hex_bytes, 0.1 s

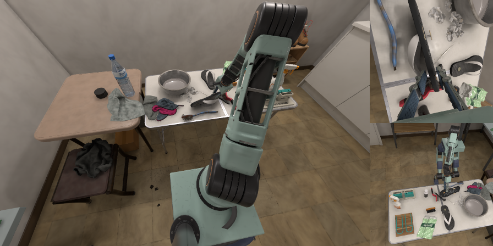R 229 629 673, -5 91 41, -40 -39 83, 32. Base. Camera 729, 0 83 55, 100 0 0

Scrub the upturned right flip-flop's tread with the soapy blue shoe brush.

800800800800800800C50800800800
